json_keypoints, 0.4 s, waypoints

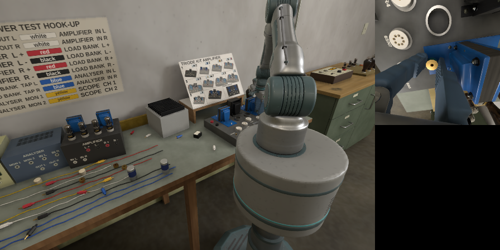R 313 -485 54, 5 -5 -100, 76 -64 7, 24. Base. Camera -122 610 589, 61 -62 -49, -74 -67 -7
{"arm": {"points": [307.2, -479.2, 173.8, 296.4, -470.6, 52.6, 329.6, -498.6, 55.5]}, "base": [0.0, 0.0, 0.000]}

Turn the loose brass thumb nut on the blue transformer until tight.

{"arm": {"points": [303.2, -479.0, 174.2, 303.4, -471.8, 53.3, 303.5, -504.1, 55.8]}, "base": [-0.1, 0.0, 0.000]}
